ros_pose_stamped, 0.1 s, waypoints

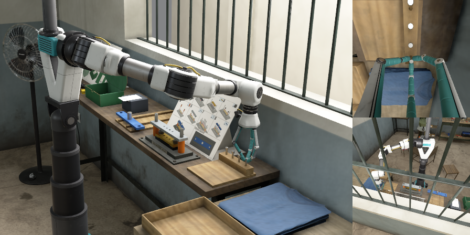R 530 -565 74, 0 0 -100, 78 -62 -1, 8, tips 0 -10 199, 9 5 199, -10 6 199. Base. Camera -883 -1799 916, 60 72 -34, 77 -64 1
pose: {position: {x: 0.5305, y: -0.5645, z: 0.0741}, orientation: {x: -0.900, y: -0.435, z: 0.000, w: 0.003}}
gripper: {position: 0.0079}
thumb: {thumb_x: 0.0000, thumb_y: -0.0097, thumb_z: 0.1985}
index: {index_x: 0.0088, index_y: 0.0047, index_z: 0.1987}
middle: {middle_x: -0.0098, middle_y: 0.0057, middle_z: 0.1989}
base: {forward: 0.0000, left: 0.0000, turn_left: 0.000}

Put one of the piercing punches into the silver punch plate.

pose: {position: {x: 0.5299, y: -0.5641, z: 0.0749}, orientation: {x: -0.900, y: -0.435, z: 0.004, w: 0.001}}
gripper: {position: 0.0000}
thumb: {thumb_x: 0.0000, thumb_y: 0.0008, thumb_z: 0.1948}
index: {index_x: -0.0052, index_y: -0.0023, index_z: 0.1927}
middle: {middle_x: 0.0046, middle_y: -0.0030, middle_z: 0.1926}
base: {forward: -0.0001, left: 0.0001, turn_left: 0.000}
